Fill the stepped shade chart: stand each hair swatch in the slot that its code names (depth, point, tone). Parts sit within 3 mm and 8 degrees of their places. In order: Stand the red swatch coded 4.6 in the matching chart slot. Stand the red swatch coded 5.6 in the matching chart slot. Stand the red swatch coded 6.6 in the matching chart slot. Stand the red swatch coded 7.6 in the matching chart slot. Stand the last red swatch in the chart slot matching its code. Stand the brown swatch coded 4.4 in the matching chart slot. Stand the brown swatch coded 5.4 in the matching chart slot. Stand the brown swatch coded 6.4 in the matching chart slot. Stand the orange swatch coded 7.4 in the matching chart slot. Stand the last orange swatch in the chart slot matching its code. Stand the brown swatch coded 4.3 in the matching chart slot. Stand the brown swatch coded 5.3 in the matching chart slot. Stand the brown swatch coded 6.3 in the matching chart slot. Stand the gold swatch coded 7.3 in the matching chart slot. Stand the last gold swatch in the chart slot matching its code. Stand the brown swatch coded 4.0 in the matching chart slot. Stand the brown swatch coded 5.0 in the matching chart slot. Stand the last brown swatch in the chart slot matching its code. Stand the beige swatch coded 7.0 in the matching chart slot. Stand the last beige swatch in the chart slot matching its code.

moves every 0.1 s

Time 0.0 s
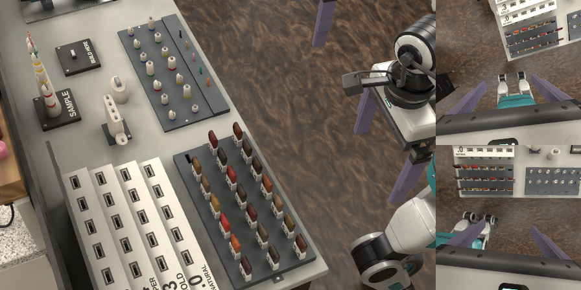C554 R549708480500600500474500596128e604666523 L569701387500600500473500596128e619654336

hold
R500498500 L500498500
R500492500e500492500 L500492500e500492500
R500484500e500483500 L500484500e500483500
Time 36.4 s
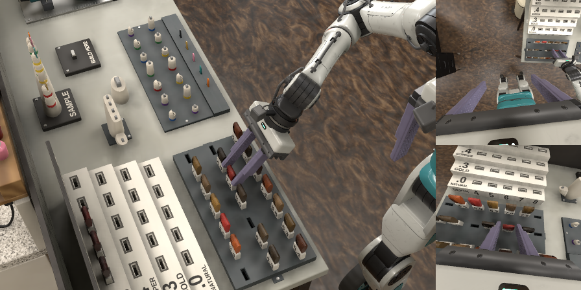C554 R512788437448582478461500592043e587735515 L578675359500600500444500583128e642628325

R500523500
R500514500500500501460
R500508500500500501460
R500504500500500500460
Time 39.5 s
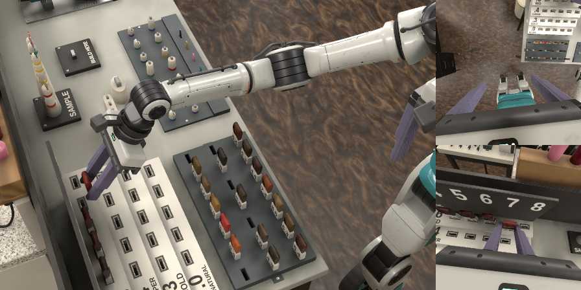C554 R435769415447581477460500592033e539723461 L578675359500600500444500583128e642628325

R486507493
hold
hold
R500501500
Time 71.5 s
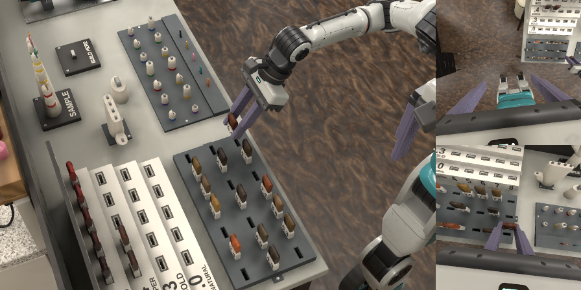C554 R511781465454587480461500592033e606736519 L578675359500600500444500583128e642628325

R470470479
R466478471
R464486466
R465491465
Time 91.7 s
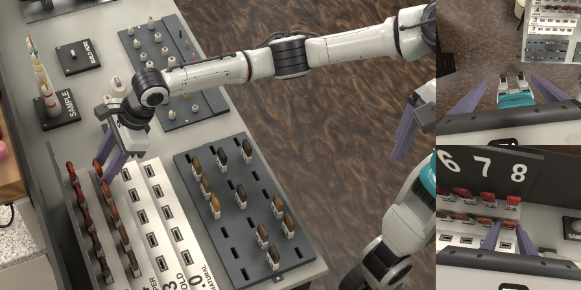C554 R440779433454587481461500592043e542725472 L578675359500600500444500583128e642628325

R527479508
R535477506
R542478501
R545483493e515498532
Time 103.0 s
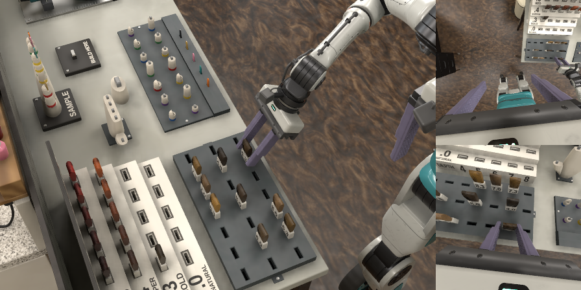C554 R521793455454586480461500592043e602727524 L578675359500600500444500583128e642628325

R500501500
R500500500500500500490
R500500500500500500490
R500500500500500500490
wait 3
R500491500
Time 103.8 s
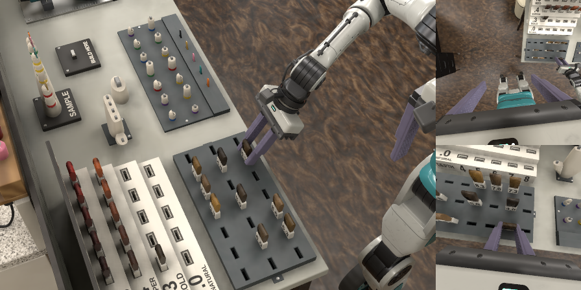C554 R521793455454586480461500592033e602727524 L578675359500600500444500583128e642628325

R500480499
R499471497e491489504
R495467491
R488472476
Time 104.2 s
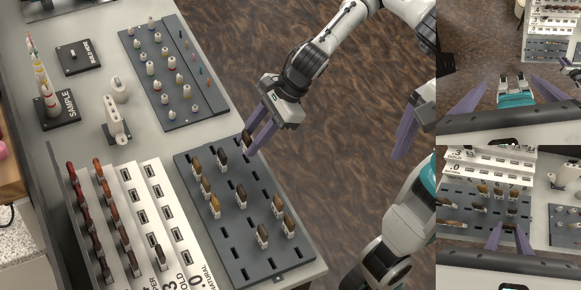C554 R520780452454586480461500592033e598723526 L578675359500600500444500583128e642628325

R481480463
R481487465e443481488
R485492472e453474490
R488494476e464482487
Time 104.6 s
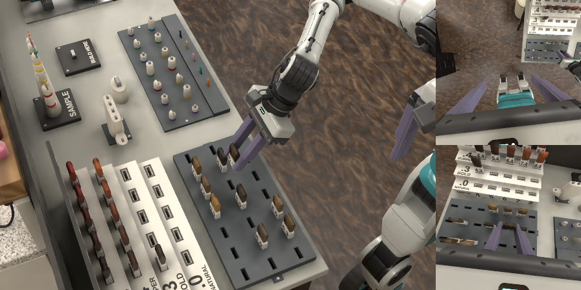C554 R512775438454587481461499592033e574715521 L578675359500600500444500583128e642628325

R486495477e476507482
R484495473e485535473
R483494468e487546464
R481494465e483539458
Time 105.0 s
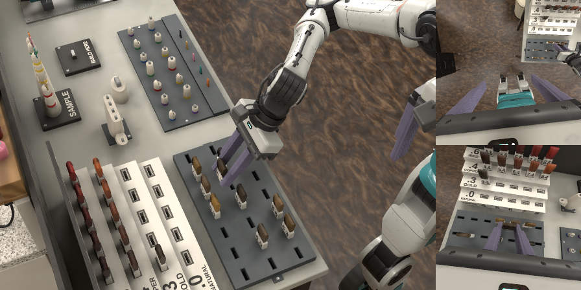C554 R505773425454587480461500592033e566726509 L578675359500600500444500583128e642628326

R475495462
R468497460
R463501461
R460505465
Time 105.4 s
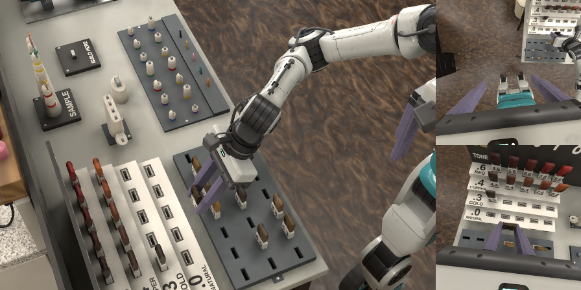C554 R491773408455587481460500592033e555736487 L578675359500600500444500583128e642628326

R458509471
R458512477
R462513482
R469511487
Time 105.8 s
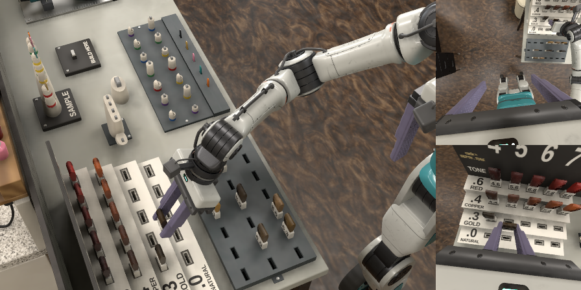C554 R474779398455587481460500592033e549737471 L578675359500600500444500583128e642628325

R479508492
R487504497
R494502500
hold
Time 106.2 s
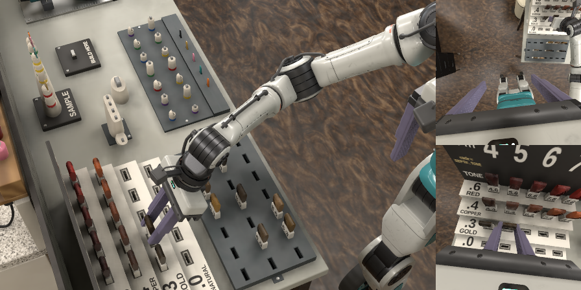C554 R469780396454587480460500592033e548736466 L578675359500600500444500583128e642628325

hold
hold
hold
R500505500
R500509500
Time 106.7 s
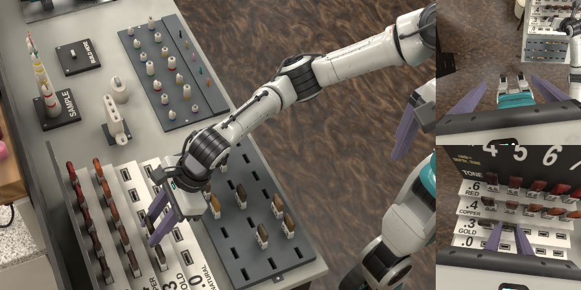C554 R469782397454586480460500592033e548737466 L578675359500600500444500583128e642628325

R500511500
R500510500
R500508500
R500505500
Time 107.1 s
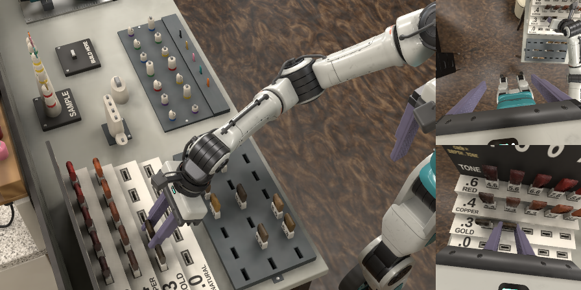C554 R469786397454586480460500592033e549738466 L578675359500600500444500583128e642628325

hold
hold
R500501500500500499510
hold
hold
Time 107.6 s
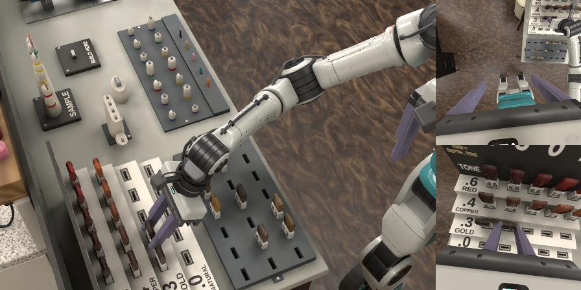C554 R469786397454587480460500592043e549738466 L578675359500600500444500583128e642628325

hold
R501499500
R507493502
R514488506
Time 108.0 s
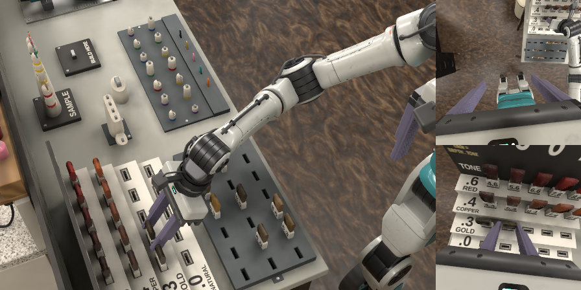C554 R470785397454587480460500592043e549738467 L578675359500600500444500583128e642628325

R523484509
R531483509
R538485509
R544488508
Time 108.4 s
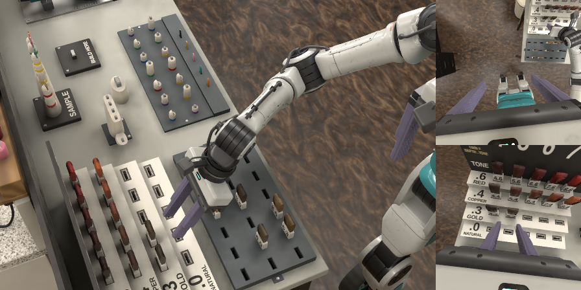C554 R483778401454587480460500592043e553739476 L578675359500600500444500583128e642628325

R547491506
R547494505e510502518
R548497504
R548500503
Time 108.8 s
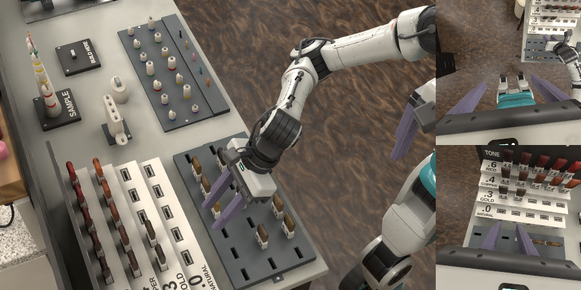C554 R504774403454586480460500592043e558741484 L578675359500600500444500583128e642628325

R548501503
R548500503
R548501503
R547503503
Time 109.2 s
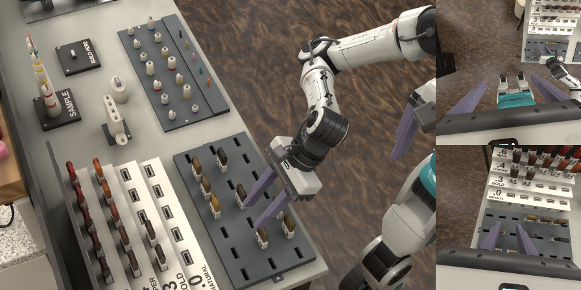C554 R526775404454586480461500592043e563744488 L578675359500600500444500583128e642628325

R541504503501500498500
R534505502502500496500
R524506502503500495500
R514505501502500495500
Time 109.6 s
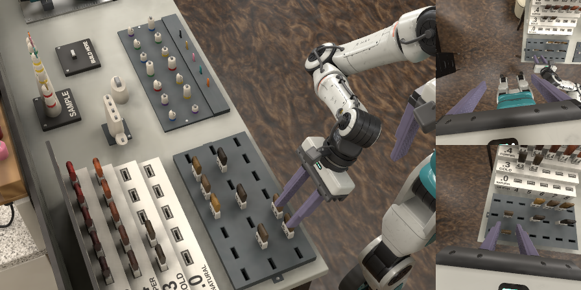C554 R541776406458589482461500592043e567748486 L578675359500600500444500583128e642628325

R507503500
hold
hold
hold
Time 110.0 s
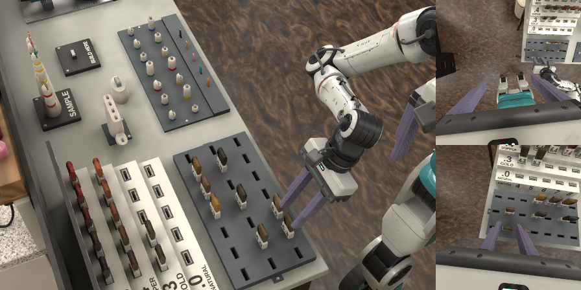C554 R543777406460590483461500592043e567748485 L578675359500600500444500583128e642628325

R499512500499500503500
R500525500497500507500
R500530501
R500529500499500502500e509499512
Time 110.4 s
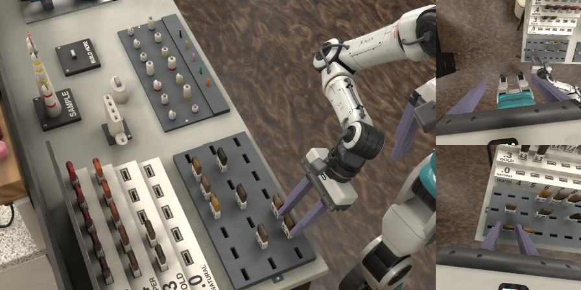C554 R543788406454587480461500592043e572749491 L578675359500600500444500583128e642628325

R500522500
R500514500500499500460
R500508500500499500460
R500504500500500500460
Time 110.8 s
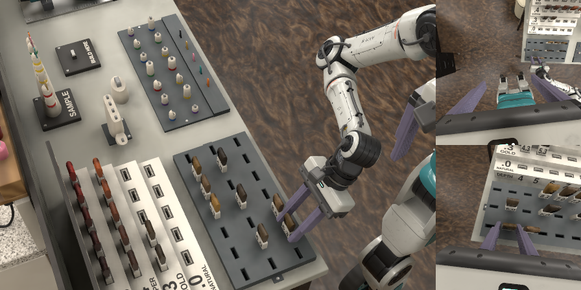C554 R543794406454587480460500592043e574748493 L578675359500600500444500583128e642628325

hold
R500500500500500500460
hold
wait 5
R500491500
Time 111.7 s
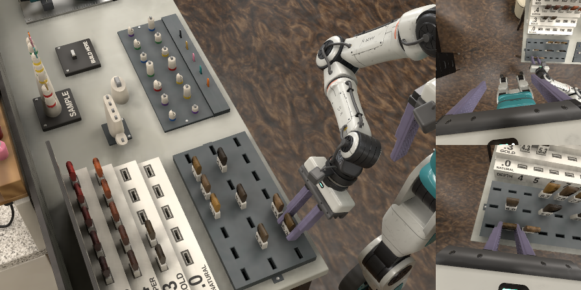C554 R543794406454587480460500592033e574748493 L578675359500600500444500583128e642628325

R500482499
R495474497
R489468496
R483463495
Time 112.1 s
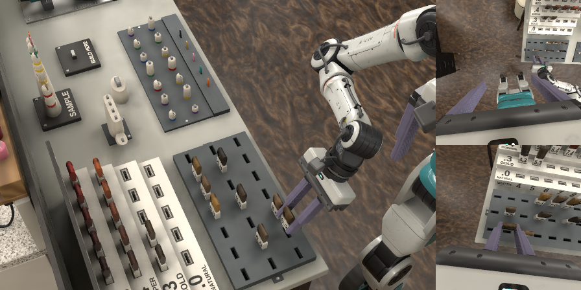C554 R540783405454587480460500592033e570748490 L578675359500600500444500583128e642628325

R477462495
R468470497
R459481502
R454490506
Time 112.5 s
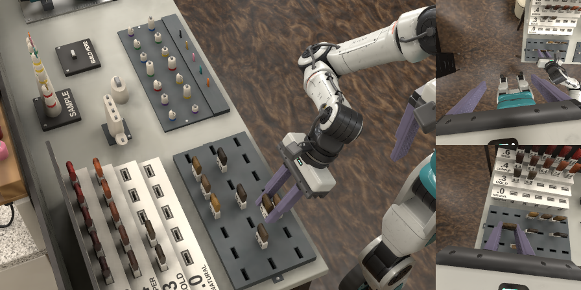C554 R526770404455587480460500592033e561744484 L578675359500600500444500583128e642628325

R452497508
R452502509e492486509
R453505510
R453506510
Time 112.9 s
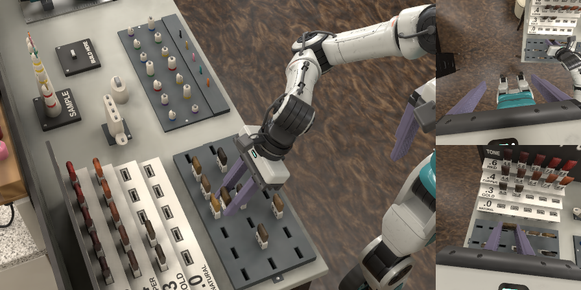C554 R505770408455587480460500592033e558738488 L578675359500600500444500583128e642628325

R453506509
R453507509
R453508508
R454510505
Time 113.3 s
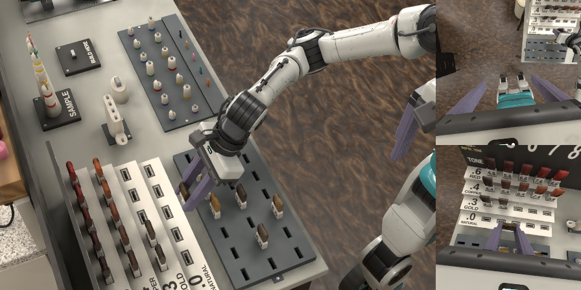C554 R484773412455587480460500592033e554736486 L578675359500600500444500583128e642628325

R455512501
R461513498
R469513495
R479510495
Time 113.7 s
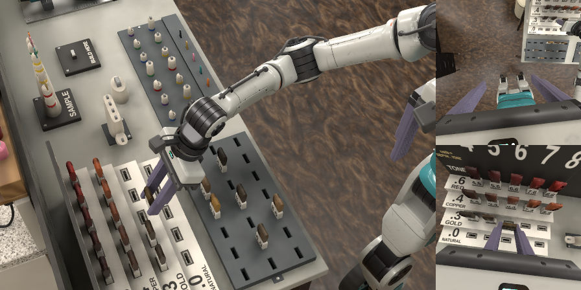C554 R466778412455587480460500592033e549735477 L578675359500600500444500583128e642628325

R488507495
R495504497
R499502499
hold
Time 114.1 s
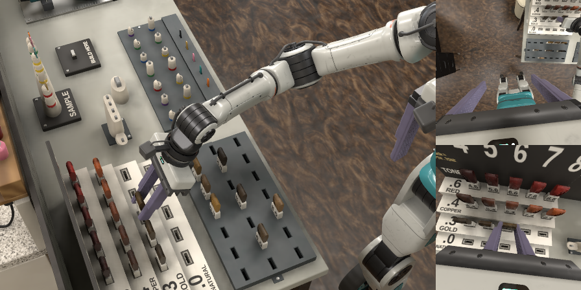C554 R463780410454586480460500592033e549735474 L578675359500600500444500583128e642628325

hold
hold
R500505500
R500510500
R500511500
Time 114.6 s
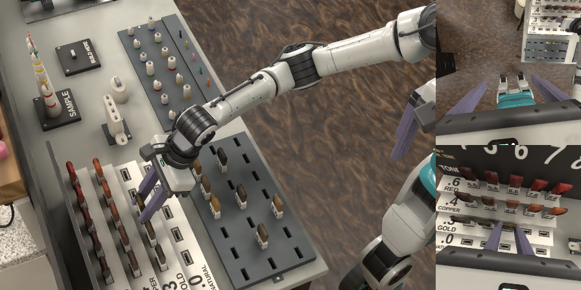C554 R463783410454587480460500592033e549735474 L578675359500600500444500583128e642628325

R500510500
R500507500
R500504500
R500502500
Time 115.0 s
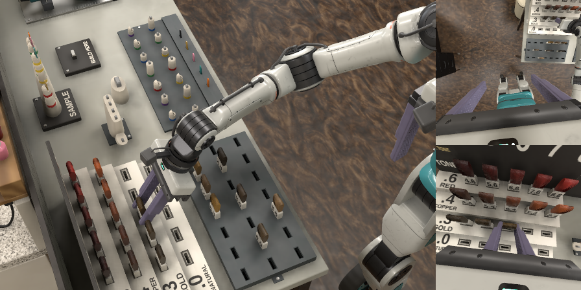C554 R463786410454586480460500592033e550736474 L578675359500600500444500583128e642628325

hold
hold
R500501500500500500510
hold
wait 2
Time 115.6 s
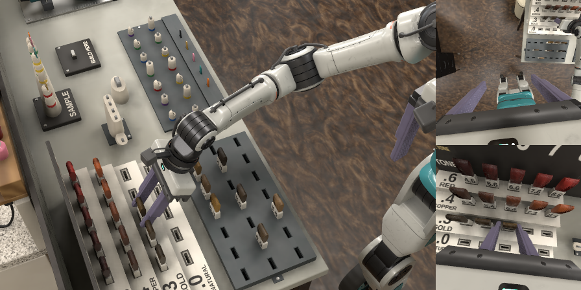C554 R463786410454586480460500592043e550736474 L578675359500600500444500583128e642628325

hold
hold
R504496501
R511490504
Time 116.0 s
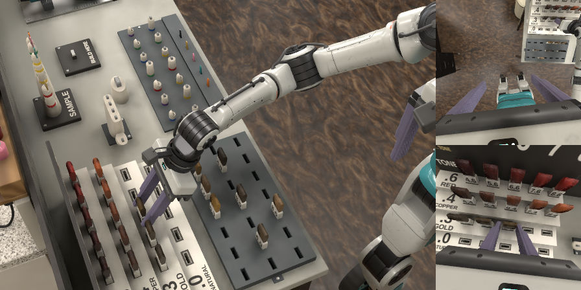C554 R464785411454586480460500592043e550736474 L578675359500600500444500583128e642628325

R519484510
R525479515
R529478521
R532480529
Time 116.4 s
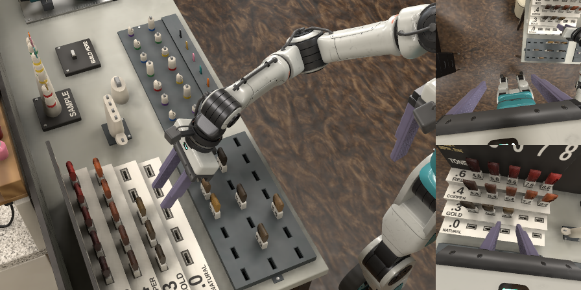C554 R476776419453586480460500592043e554735486 L578675359500600500444500583128e642628325

R531487537500500499500
R527496543
R523503541e523474547
R520506535
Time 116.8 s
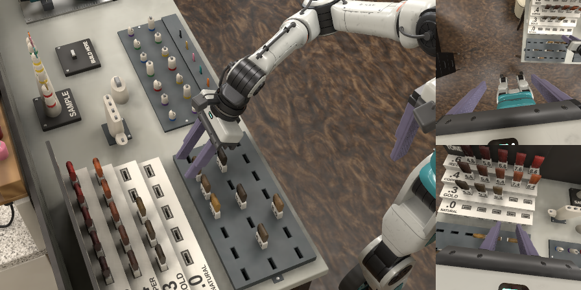C554 R488775436454586480460500592043e563727507 L578675359500600500444500583128e642628325

R516507526
R511507516
R506505509
hold
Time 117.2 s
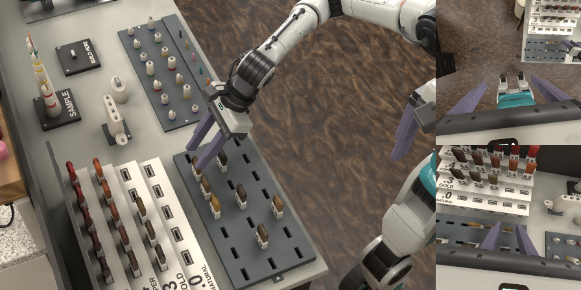C554 R492777443454587480460500592043e569721515 L578675359500600500444500583128e642628325

hold
hold
hold
R500513500
R500525500
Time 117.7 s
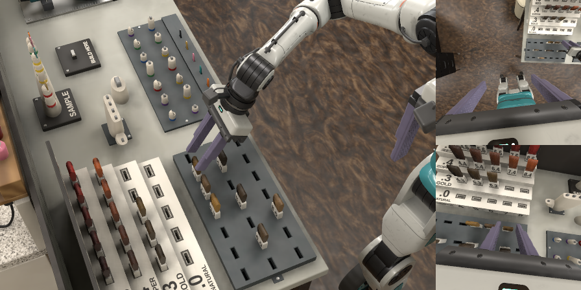C554 R492781443454587480460500592043e569722515 L578675359500600500444500583128e642628325

R500530500
R500529501
R500523500
R500515499500500500460
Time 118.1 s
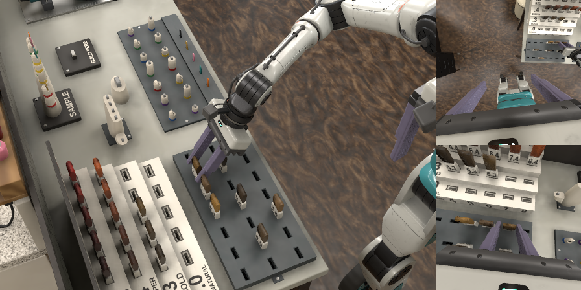C554 R492792443454587480460500592043e572727513 L578675359500600500444500583128e642628325

R500508500500500500460
R500503500500500500460
hold
R500500500500500500463
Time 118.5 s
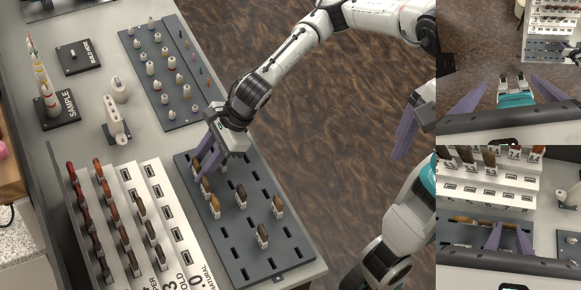C554 R492794443454587480460500592033e572729512 L578675359500600500444500583128e642628325

hold
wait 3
R500491500
R498482499
R487481494
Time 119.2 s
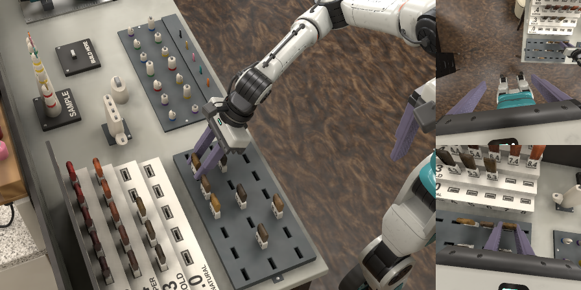C554 R491789442454587480460500592033e571727513 L578675359500600500444500583128e642628325

R474484489
R464485483
R459485479
R458485477
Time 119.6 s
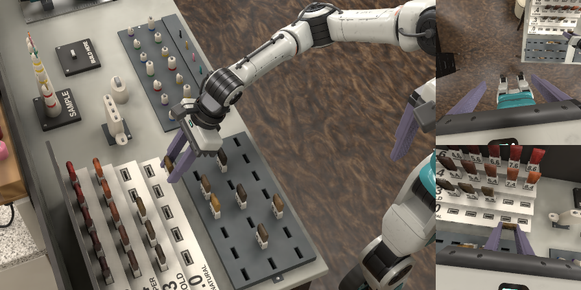C554 R475782434455587480460500592033e561730501 L578675359500600500444500583128e642628325

R459487476
R464492478
R469497482
R478501488
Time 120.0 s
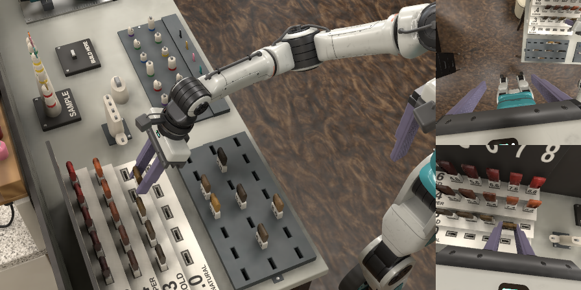C554 R460780425455587480460500592033e550732484 L578675359500600500444500583128e642627325

R487503493
R494502497
R498501500
hold
hold
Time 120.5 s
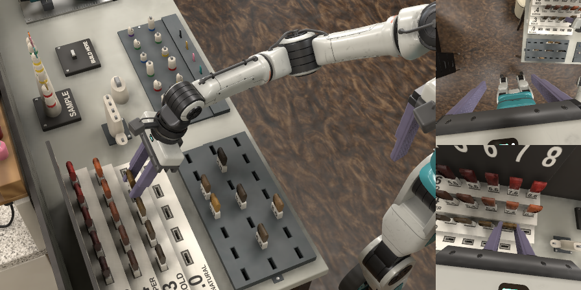C554 R457780424454587480460500592033e549732480 L578675359500600500444500583128e642628325

R500500500
hold
R500503500
R500507500
R500511500
R500511500
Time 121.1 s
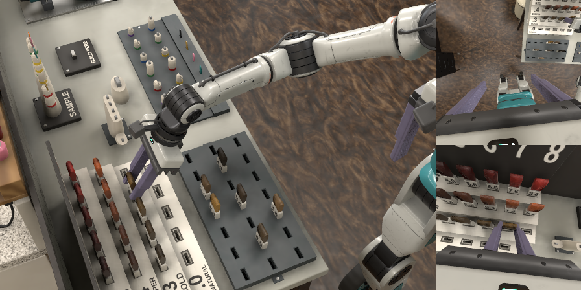C554 R457783424454587480460500592033e549733480 L578675359500600500444500583128e642628325

R500509500
R500506500
hold
R500501500
hold
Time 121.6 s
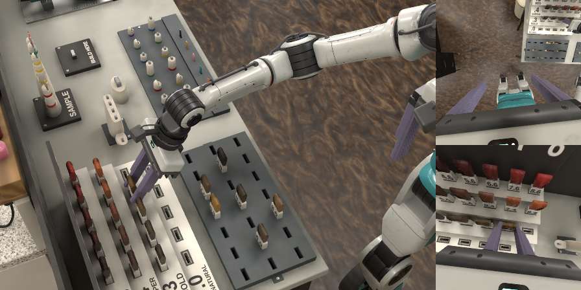C554 R457786424454587480460500592033e550734480 L578675359500600500444500583128e642628325

hold
R500501500500500500510
hold
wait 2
R503497501
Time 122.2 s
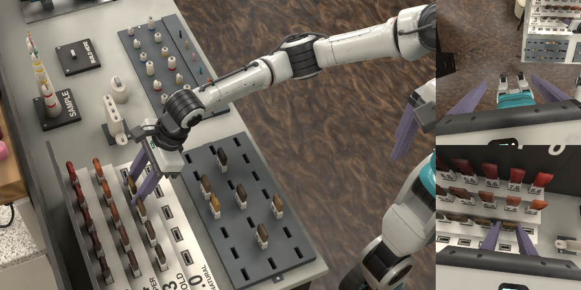C554 R457786424454587480460500592043e550734480 L578675359500600500444500583128e642628325

R509491504
R517485506
R524482507
R530480507
